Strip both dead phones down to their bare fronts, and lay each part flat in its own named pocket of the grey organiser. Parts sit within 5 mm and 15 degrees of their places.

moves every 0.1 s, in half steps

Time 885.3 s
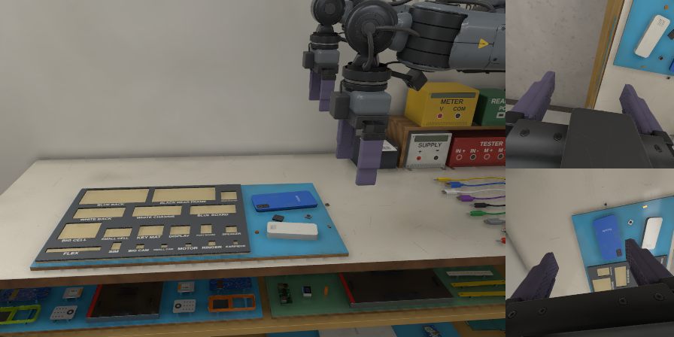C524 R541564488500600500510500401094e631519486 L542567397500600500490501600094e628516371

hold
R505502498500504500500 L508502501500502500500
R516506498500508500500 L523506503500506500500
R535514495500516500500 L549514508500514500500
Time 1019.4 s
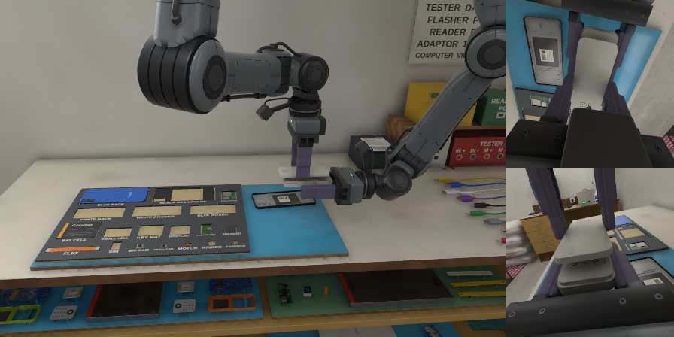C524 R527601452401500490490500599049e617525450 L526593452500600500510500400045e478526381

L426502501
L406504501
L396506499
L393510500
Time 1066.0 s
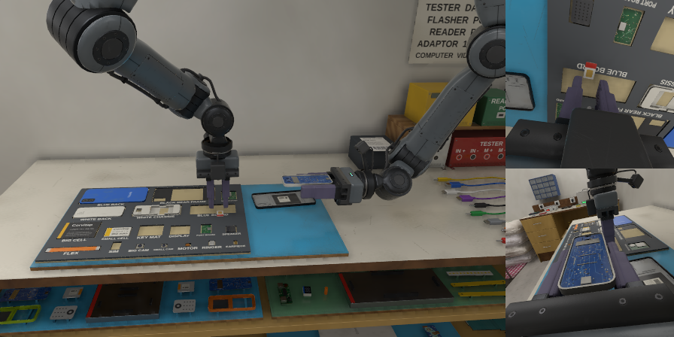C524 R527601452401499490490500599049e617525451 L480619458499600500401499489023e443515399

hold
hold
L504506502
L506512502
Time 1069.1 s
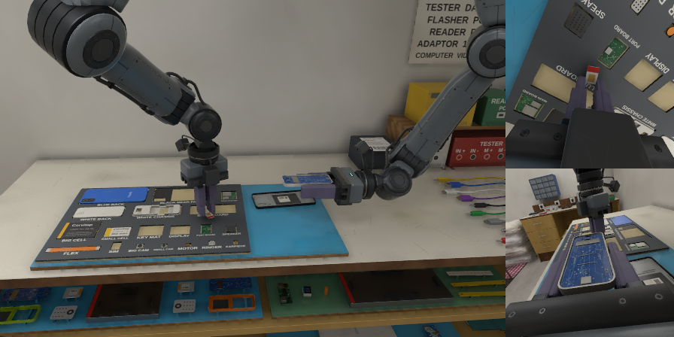C524 R527601452401499490490500599049e617525451 L473619450500600500416500446014e443514387

L478498475500462500500
L478500475500462500500
L478500475500462500500
L478500475500464500500
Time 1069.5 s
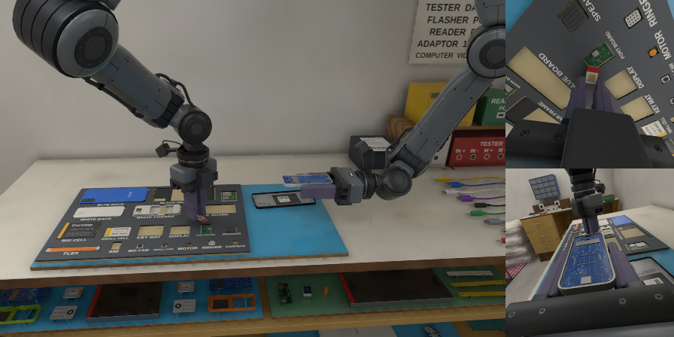C524 R527601452401499490490500599049e617525451 L468619444500600500435500424014e443513380

L480500476500464500500
L480500474500462500500
L480500474500462500500e509496465
L480500474500462500500
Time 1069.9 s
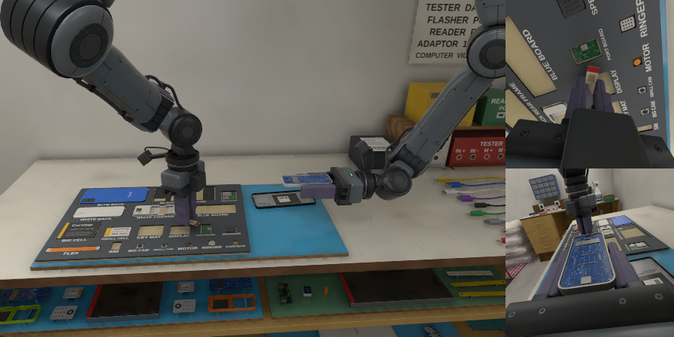C524 R527601452401499490490500599049e617525451 L464619439500600500456500410014e444512373

L483500473500462500500
L481500472500464500500
L481500472500464500500
L481500472500462500500
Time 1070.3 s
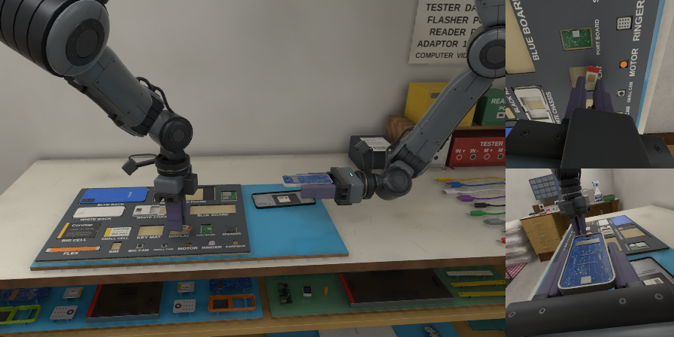C524 R527601452401499490490500599049e617525451 L460619433500600500486500401014e445510367

L482500475500462500500
L482500477500462500500
L480500481500462500500
L478502484500464500500
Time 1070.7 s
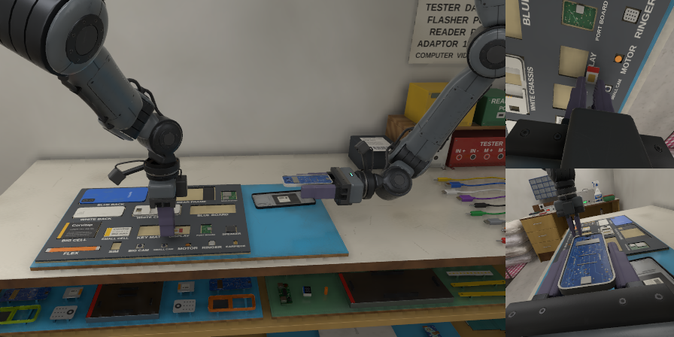C524 R527601452401499490490500599049e617525451 L456619428500600500512500401014e446509361

L478502486500464500500
L478500491500462500500
L478500491500462500500
L475500492500464500500
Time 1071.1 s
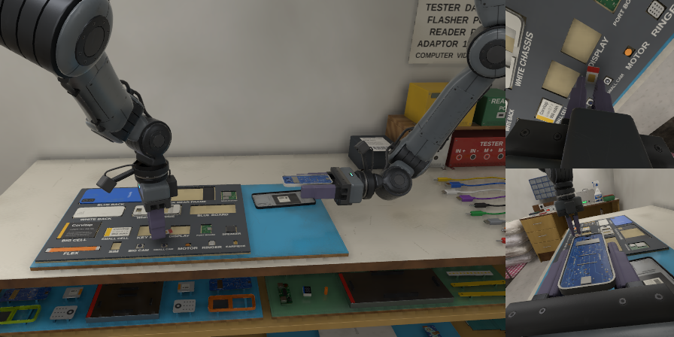C524 R527601452401500490490500599049e617525451 L451619426500600500543500410014e449509358

L476500490498462499500e522506490
L476500490500462500500
L478500491500464500500
L477500492500464500500
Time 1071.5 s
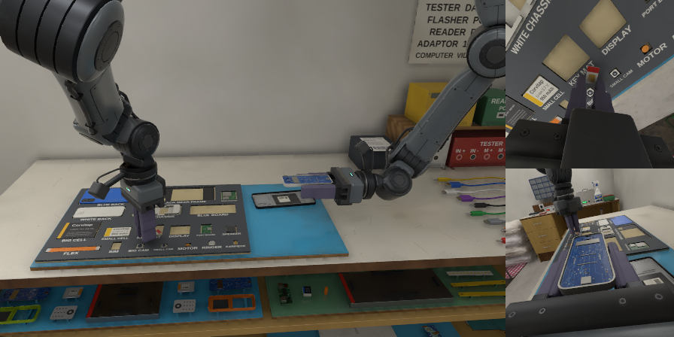C524 R527601452401499490490500599049e617525451 L446619424500600500564500423014e453510356

L475500492500462500500
L476500490500462500500
L478500491498462499500
L478500491497462501500
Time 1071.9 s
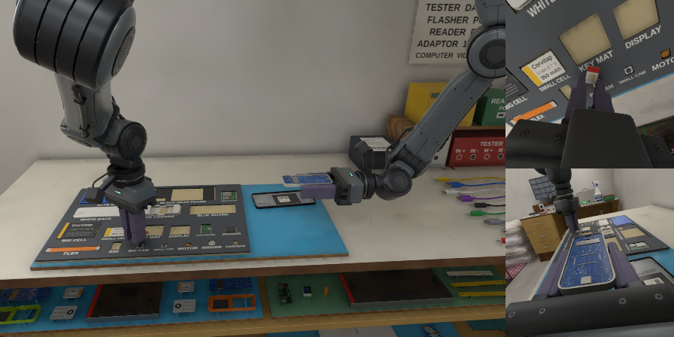C524 R527601452401499490490500599049e617525451 L440619422500600500585500448014e456511355

L477500492497464501500
L479500489495464502500
L481500490493464501500
L483498488488464502500
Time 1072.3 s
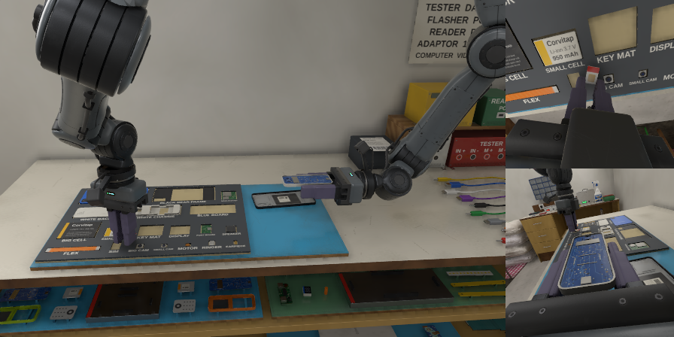C524 R527601452401499490490500599049e617525451 L436619419500600495596499473014e460513356

L483498488486466503500
L481498488486466503500
L484500487487466501500
L486502487487470501500
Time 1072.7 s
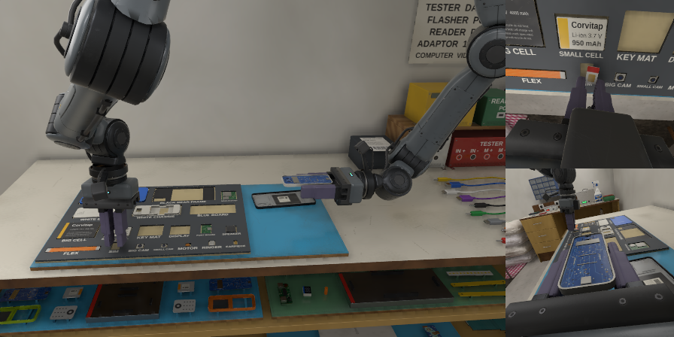C524 R527601452401499490490500599049e617525451 L433619417501599486600499496014e464517361

L488504493488474502500
L493508497493484501500
L497510497497494501500
L499506497500498500500
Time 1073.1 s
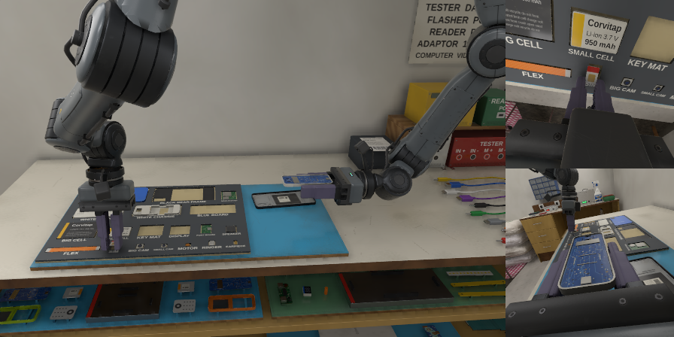C524 R527601452401499490490500599049e617525451 L431620416502598481600500509014e465519365

hold
hold
L503502503
L506502502
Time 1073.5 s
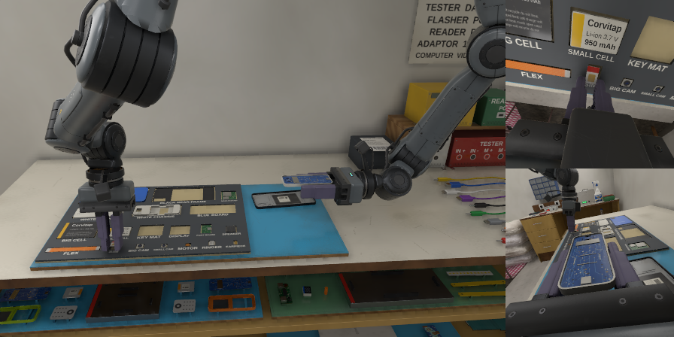C524 R527601452401499490490500599049e617525451 L431621416502598481600500510014e465519365

L504504502
L502506501498500499510
L500504500498500499506
hold
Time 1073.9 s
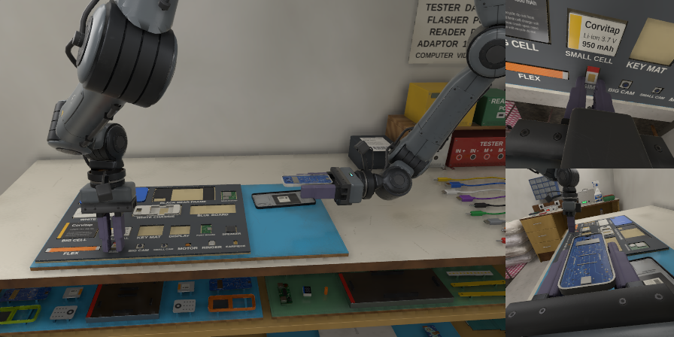C524 R527601452401499490490500599049e617525451 L432621416502598480600500510015e465519366

hold
hold
hold
hold
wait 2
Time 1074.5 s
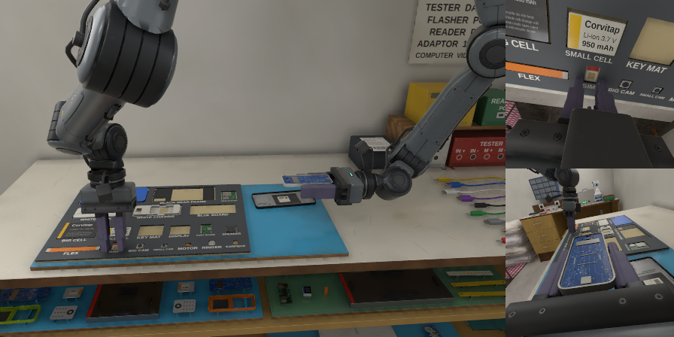C524 R527601452401499490490500599049e617525451 L432621416502598480600499510020e465519366

L504490502500502500500
L509478504500504500500
L530472511502512501500
L551474517502522501495
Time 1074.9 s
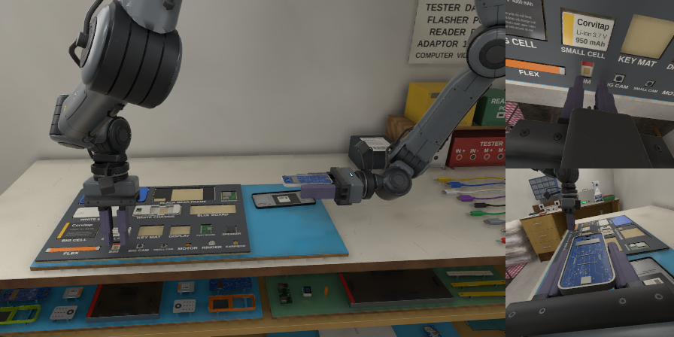C524 R527601452401499490490500599049e617525451 L435617417501598481600500505020e467519364

L573474522501530498500
L584472527502534496500
L589474531503536497500
L591474532503538497500
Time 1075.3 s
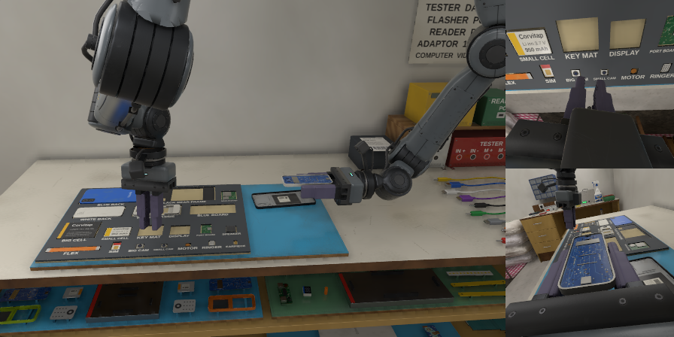C524 R527601452401499490490500599049e617525451 L452611423498598483598499480015e471518360

L589472531501538498500
L589472531501536498500
L591474532503536497500
L590474529503536497500
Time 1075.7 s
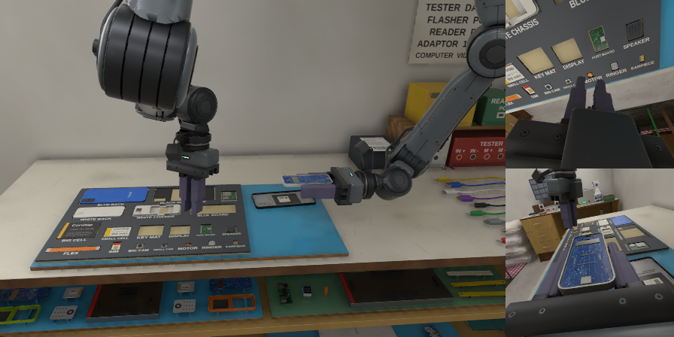C524 R527601452401499490490500599049e617525451 L472605430495599485588498453015e472519361

L587472530503536497500
L591472532502538496500
L591474532502538496500
L591474532503536497500
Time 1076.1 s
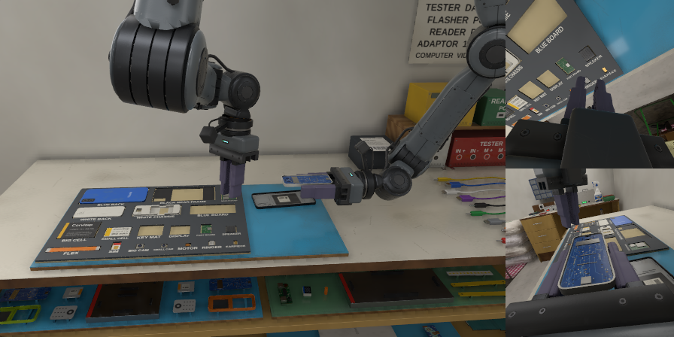C524 R527601452401499490490500599049e617525451 L492599436493599489571497430015e475521365

L590474529503536499500
L591476530503538499500
L591484532502538496500
L591490532502536496500
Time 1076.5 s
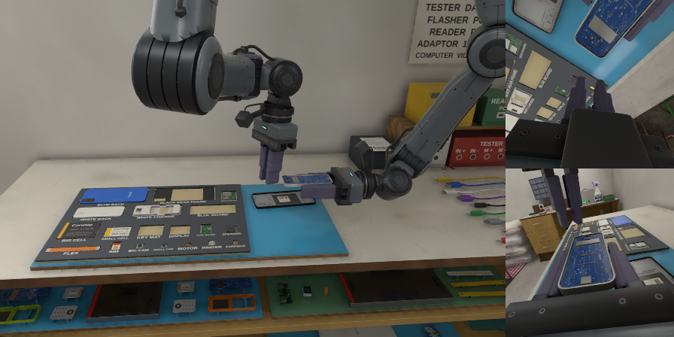C524 R527601452401499490490500599049e617525451 L509594442491599493552498415015e479525374

L591492532503536497500
L591494532503536497500
L588498529501536498500
L580498526501532498500
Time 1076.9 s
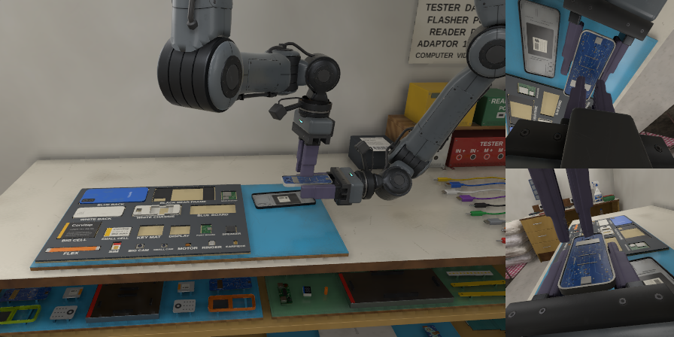C524 R527601452401499490490500599049e617525451 L531593450492600497523499403015e484527388

L559498521503524499500
L536498513501516498500
L517500505
hold
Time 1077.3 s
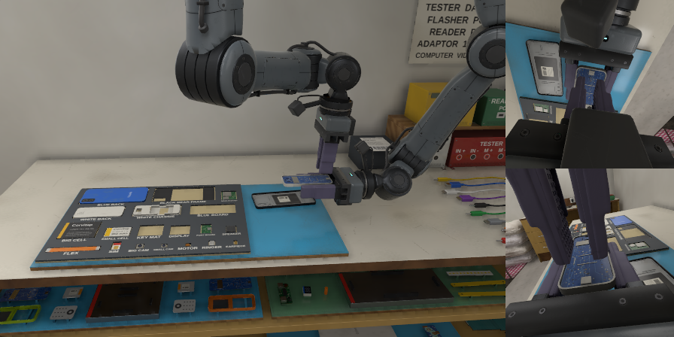C524 R527601452401499490490500599049e617525451 L540593453492600499510500401015e488528396

hold
hold
hold
L501510498
